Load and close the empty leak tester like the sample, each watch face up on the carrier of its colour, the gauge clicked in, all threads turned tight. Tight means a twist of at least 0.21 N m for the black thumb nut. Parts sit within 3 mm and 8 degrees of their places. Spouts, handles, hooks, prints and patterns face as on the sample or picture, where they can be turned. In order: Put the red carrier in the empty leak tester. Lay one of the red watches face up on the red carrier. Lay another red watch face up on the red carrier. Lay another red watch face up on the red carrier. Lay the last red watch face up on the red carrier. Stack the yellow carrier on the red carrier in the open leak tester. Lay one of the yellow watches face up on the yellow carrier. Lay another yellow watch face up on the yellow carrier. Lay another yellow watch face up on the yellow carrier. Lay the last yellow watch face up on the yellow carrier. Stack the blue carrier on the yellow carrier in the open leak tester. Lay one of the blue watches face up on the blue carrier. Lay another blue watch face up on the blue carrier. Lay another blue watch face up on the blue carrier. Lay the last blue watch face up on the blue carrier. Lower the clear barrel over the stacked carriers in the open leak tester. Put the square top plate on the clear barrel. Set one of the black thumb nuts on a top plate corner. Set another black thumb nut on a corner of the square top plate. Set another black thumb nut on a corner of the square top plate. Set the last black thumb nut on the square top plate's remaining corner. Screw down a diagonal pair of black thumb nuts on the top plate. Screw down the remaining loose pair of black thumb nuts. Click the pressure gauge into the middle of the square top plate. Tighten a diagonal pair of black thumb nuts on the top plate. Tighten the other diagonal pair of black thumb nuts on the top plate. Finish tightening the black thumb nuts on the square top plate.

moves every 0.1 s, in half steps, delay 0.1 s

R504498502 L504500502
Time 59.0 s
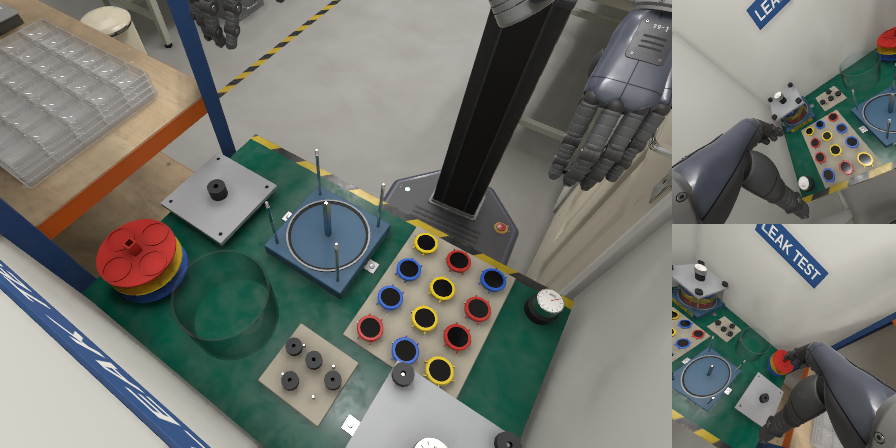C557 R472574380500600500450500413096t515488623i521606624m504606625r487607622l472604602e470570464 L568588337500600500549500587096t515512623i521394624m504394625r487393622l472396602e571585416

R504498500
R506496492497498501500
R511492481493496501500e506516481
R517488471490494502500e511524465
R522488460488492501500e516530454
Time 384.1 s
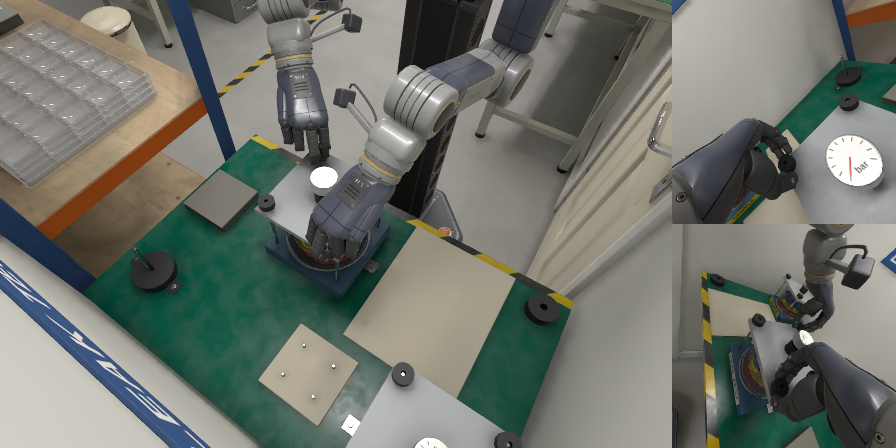C557 R489633376501600493521493403022t515526625i524564626m506564625r490540566l479539559e491613475 L497633328495600495574507567024t516474624i524435625m506435626r490460566l479461560e568613400

Rt501512497i499492498m500496498r500500499 Lt499501500i500504500
Rt502523493i498487496m500492496r500500497l500500498 Lt499499500i499500500m500501500
Rt502526492i498486496m500491495 Lt500488497i499504499m500507498r500500499l500500499
Rt502524492r500500497l501500497 Lt502475492i498510496m499512495r500500497l500500497
Rr500500497 Lt504467487i498515494m499516493l501500497
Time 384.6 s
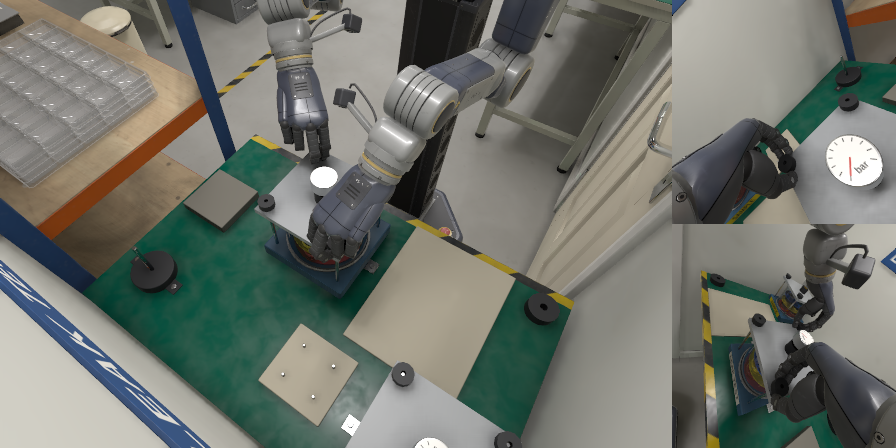C557 R489633376501600493521493403019t516528624i524563626m506562625r490540564l479539558e491613475 L497633328495600495574507567022t515473624i524437625m506435625r490460566l479461560e568613400

Rt502526491i497484495m499489495r500500497l501501498 Lt503469488r500500497
R502498501500518500500t502529489i497483494m499487494r500500497l500500498 L500498500499518502500m500516493r500500497l501499497
R503500503503552499500t503532487i496481493m499486493r500500497l500500498 L502500501500552500500e496498474
R503500503502578501500t503525491i497485494m500489495l500500498 L502500501500578500500r500500497l500500498
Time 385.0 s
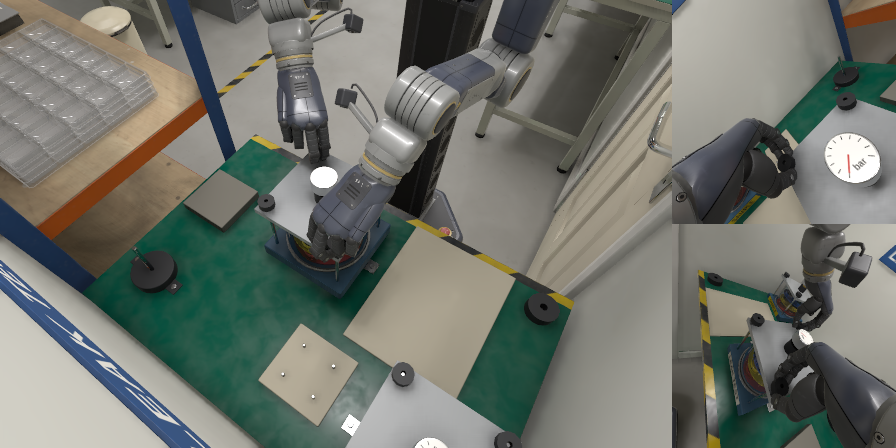C557 R489633376501600493516493402018t515529624i525562626m506563625r490540560l479540555e491613475 L497633328494600496577507563018t517471624i524438624m506436625r490460562l479461556e567613400

R501500503500586500500t506522493i497487496m500489496r500501497l500501498 L501500503500588500500t499470488i497514495r500500497l500500498
R498500504498590499500t510525491i497487495m499486494l500501498 L500498504500590500500
R498498504500596500500t514528490i496486495m498484493 L500500504500596500500t495471488i497516494m499513494r500499497l500499498
R496498505499602502500t516531488i496485494m498482492r499501499l500501499 L499500506499602502500
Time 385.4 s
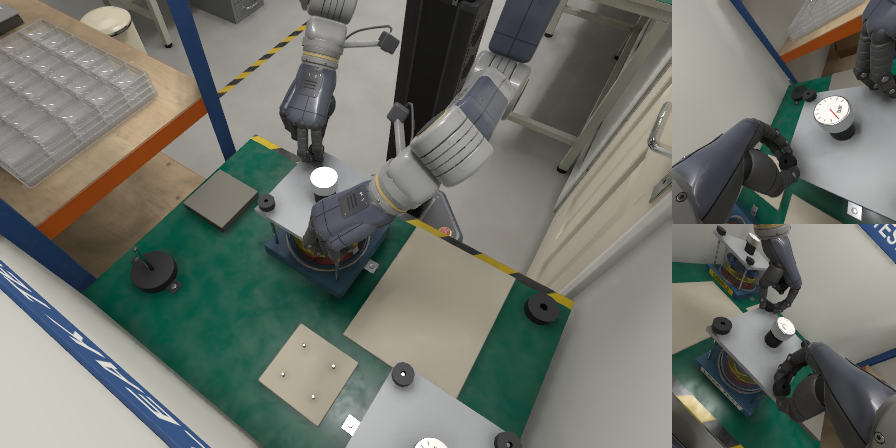C557 R490633376498600494457494410017t507530623i525560625m507565625r490541557l479540552e488613475 L498633328493600500599507508018t522470624i523436625m506438625r490460559l479460553e562611389

R495498507499580502500t518531488r499502499 L501498507499578502500t491471488i498517494l500499499
R499496506500538500500i496484493 L503498508500538500500
R502496505t520531487i496483493m500486493 Lt487472489i498518494m501510496r499499499l500499499
Lt486473488i498517494m502512494
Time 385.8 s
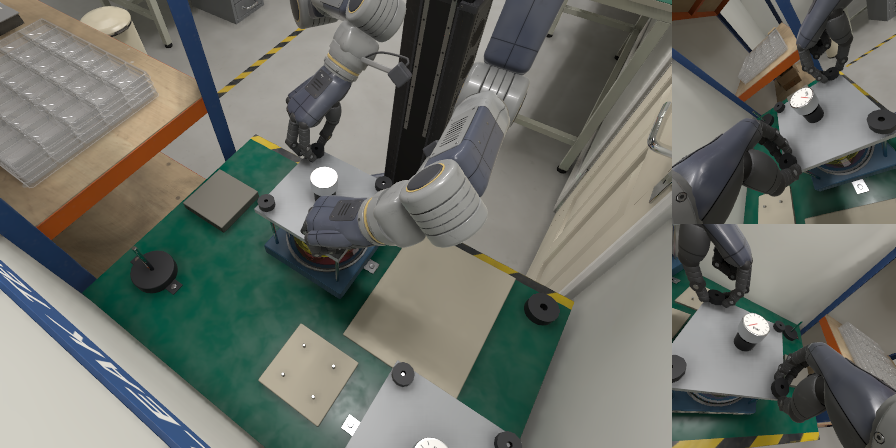C557 R489633376494600496417493444015t505531623i525561626m506562625r490542556l478541551e487614461 L498633328493600504589508456015t525468623i523437625m504439624r490459557l479459552e557606376

R501496503500502500500t518529488r500501500 Lt490474489i499514495m501513494
R502496501t510514497i497491497m499493497 L500498500t494487496i500506498m500507497
Rt499499500i499500500m499500500r500499500 L500496500t501500500i499499500m499501500r501500500
R504494502t500498500i500501500m499501500r500499500 L498496499t501502500i499497500m499499500
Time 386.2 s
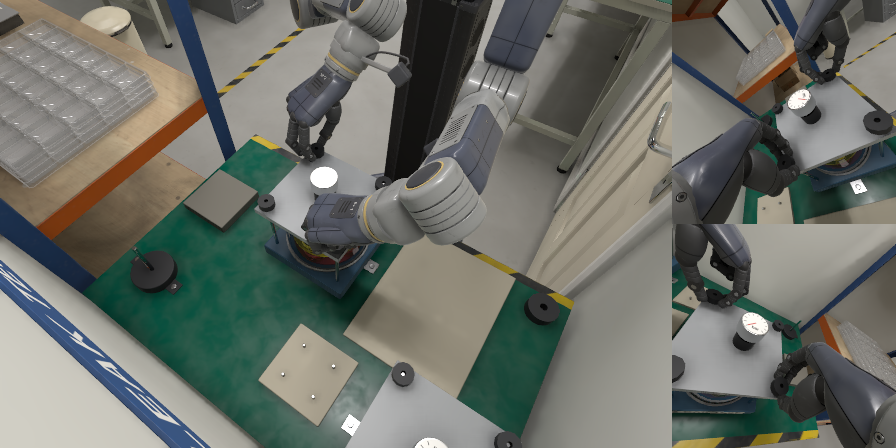C557 R489633376494600496417493445015t506532623i526562626m507563625r490543556l478541551e487614461 L498633329493600503589507455015t523469624i524439625m505437625r490458556l478458551e557606376

R504494502t501497500i500503500m500502500 L498496499t500502500i499497500m500498500l500500501
R502496501500474500500t501496500i500503499m500502499 L500496500498472499500t499503500i500496500m500497500
R502498501500430500500t504492500i500509499m500507499r500499502l500499501 L499496502498430499500t496509500i500491500m500491500r499501502
R500500504500406500500t507491501i498510500m500510500r500499504l500499503 L500498504500406500500t493510500i500490500m501492500r499501503l501503503
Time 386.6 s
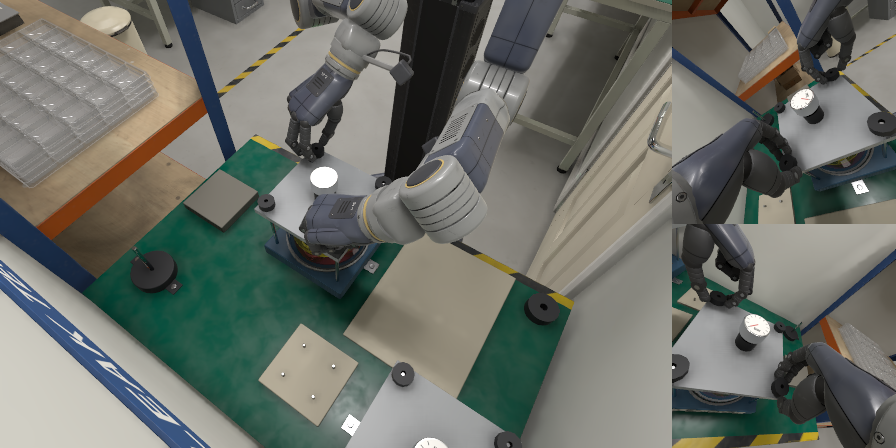C557 R489632376495600496421493439023t505528623i526565626m506566625r490542556l478541551e487614463 L498632328494600502593507463022t524472624i523434625m504435625r491458556l478458552e557606377

R498498505500406500500t507494501i498507500m500506500l501497504 L502498505499406502500t493506501i501494501m502494500r500501507l501503504
R498498504498410499500t505498501i498502500r500499506l501499505 L501498503499410502500t495502500l500501503
R498500499498412499500 L499500502500412500500i500501500r500500504l500500502
R498500499498414499500t502500500r500500504l500500503 L499500502500416500500r500500502l500500502
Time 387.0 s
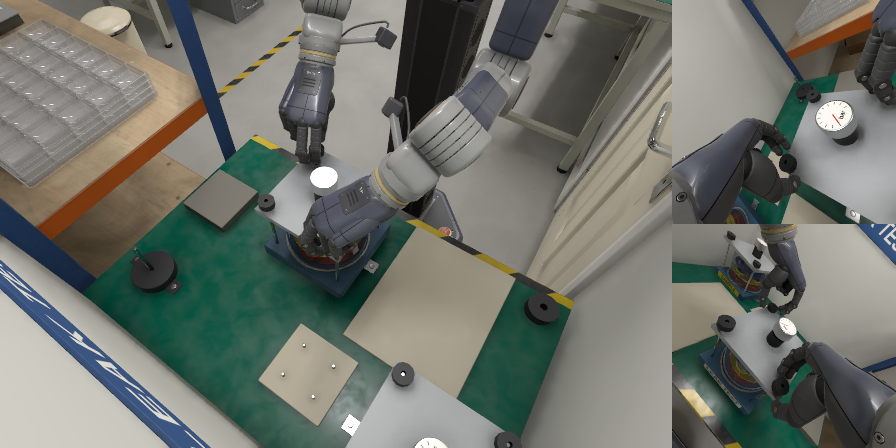C557 R489632376499600494479494402039t513520624i524574625m506574625r490540561l479539556e490613476 L498632328493600497595507531040t517481624i524425626m506427625r490460563l478461555e565612394

R498500499497440501500t501500500r500500502 L499500502499442502500t499500500r500500502
Rr500500502l500500502 L501502503r500500502l501500502
R501502503500496500500 L503504503500496500500
Ll500500502
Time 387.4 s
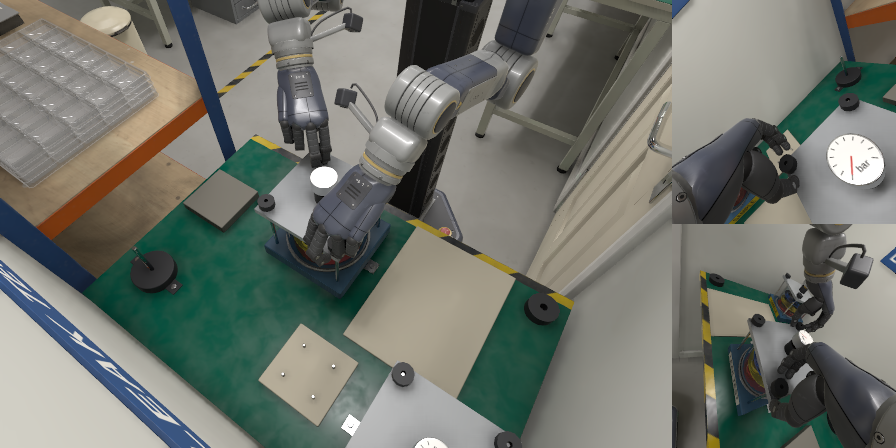C557 R489632376501600493521493402039t514520624i524574625m506574625r490540565l478539559e491613474 L497633328494600495574508567039t515481624i523427625m506426625r490460565l479461558e569613400

hold
Ll500500501
Rt501502500i500498500m500498500 Lt500499500i500502500m500503500
Rt501504500i500495500m500496500 Lt500496500i500504500m500505500
Ri500495500 Li500504500m500505500
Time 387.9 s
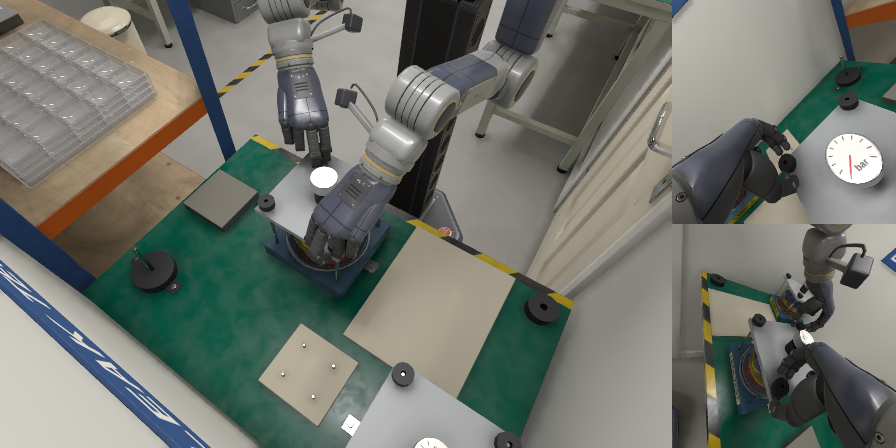C557 R489633376501600493521493402038t515520624i524574625m506574625r490540566l478539560e491613474 L498633328495600495574508567038t515480624i523427625m506427625r490460566l479461560e569613400

Rt500504500i500495500m500496500 Li500504500m500505500
Rt500503500i500495500m500496500 L500500500t500496500i500504500m500505500
Rt500503500i500495500m500496500 Li500504500m500505500
Rt500503500i500495500m500496500 Lt500496500i500504500m500505500
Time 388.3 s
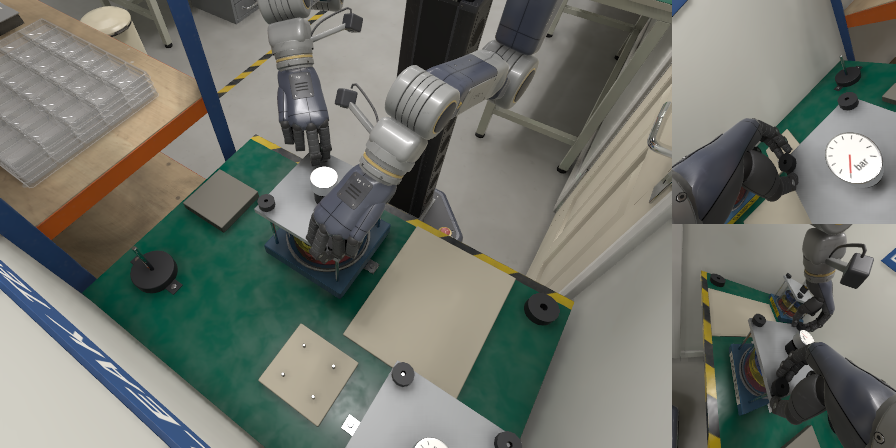C557 R489633376501600493521493402028t515525624i524567625m506568625r490540566l478539560e491613474 L498633328495600495574507567028t515476624i523432625m506434625r490460566l479461560e569613399

Rt500503500i500495500m500496500 Lt500496500i500504500m500501500
Rt500499500i500500499m500496500 Lt500499500i500504500
Ri500500499m500496500 Lt500497500i500501500m500503499
Rt501510498i499493499m500497499r500500499l501500499 Lt501484496i499507498m500510496r500500498l500499498
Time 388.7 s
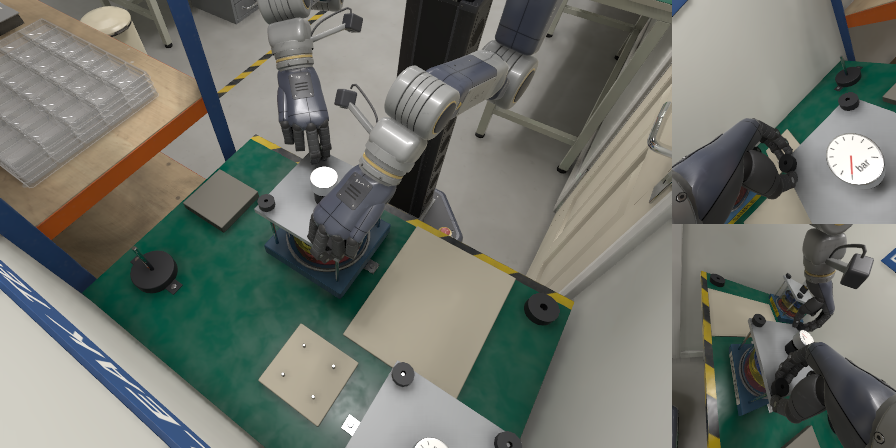C557 R489633376501600493521493402023t515525624i524564625m506564625r490540566l478539560e491613474 L497633328495600495574508567023t515474624i524436626m506436626r490460566l479461560e569613399

Rt502521494i498488497m500492496r500500497l501500497 Lt502473490i498512495m500515493r500500497l501500497
R501500503500502500500t502523493i498487496m500491495 L501500503500502500500t503469487i498515494m499516492l501500497
R501500503500530500500t502523493i498487496m500490496r500500497l501500497 L501500503500530500500t503469488i498516495m499517493r500500497l501499497
R503500503500566500500r500500497 L501500503500564500500i498515495r500500497l501500498e493496466
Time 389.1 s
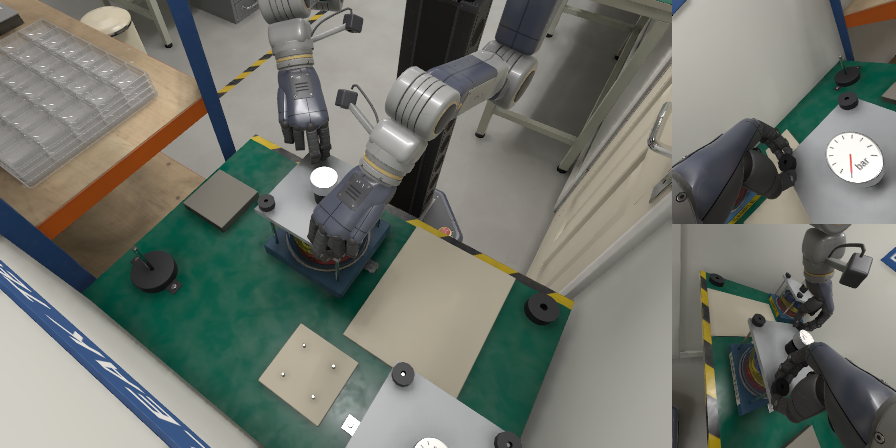C557 R489633376501600494518493402019t515528624i524562625m506563624r490540563l479539557e491613474 L498633328495600495576507564019t515471624i524437625m506437625r490460563l479461557e569613399

R501500503500584500500t504522493r500500497l501500498 L501500503500584500500r500500497l500500498
R499500502500588500500t508525491i497487495m499487494r500500497l500500498 L501500503500590500500i497516494r500500497l500500498
R497500503500592500500t510528490i497487495m499484493r500500497l500500498 L499500506500592500500t495471488l500500498
R497500503499598502500t512530488i497486494m499482492l500501498 L499500508501598498500t490472488i498519493m500512494r500499497l500499498
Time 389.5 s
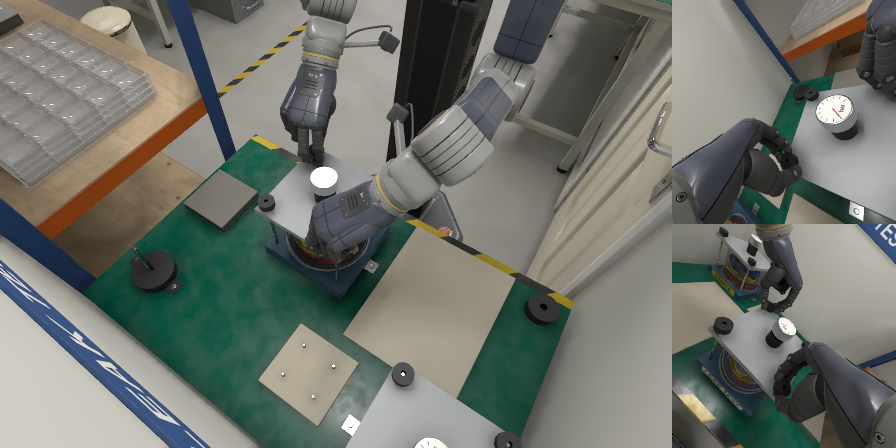C557 R490633376498600494458494409018t509529623i525559625m507565625r490540560l479539554e489613476 L498633327493600499599507509016t527469623i523435626m506442624r491460559l479460554e566612390

R496498505499598502500r500501498l500501498 L500500511501598498500t486472489m500510495
R495496507499564502500t518530488i496488495m498481491 L503498512502564501500t484473489l500499499
R491496509499526502500t518530488i496491496m497479490l500501499 L505498513502526501500t481473489r499499499l500499499
R491496511500508500500i497492497r499501499 Lt478475489
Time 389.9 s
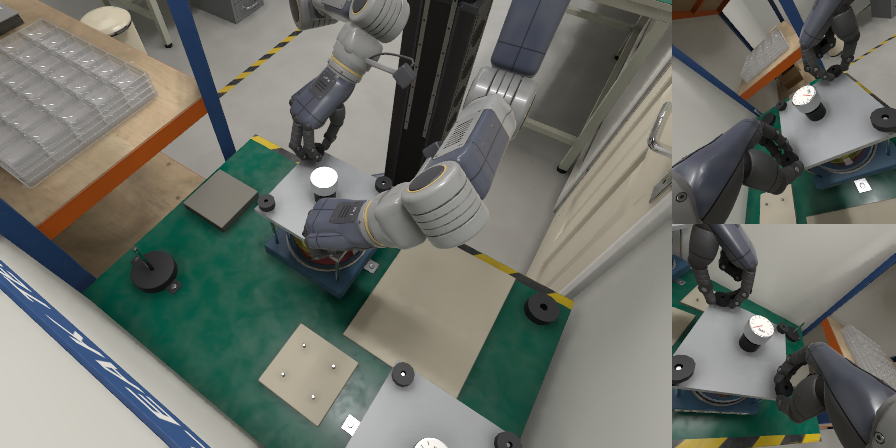C557 R490633375494600496418493443016t508530623i524555624m509566626r490540558l479540552e487614461 L497633327492600503590508457012t531467623i524435626m505444623r491459557l479459552e560606375

R490498513t511530488i498490497m496476489l500501499
R500498509498500499500t496521491i498489496m497481493r500501499 L499496508500500500500t477475488r500498499
R506498511i498488495m499483493r500502499
Rt494512495i497487495m500483493 Lt477474488m501506497
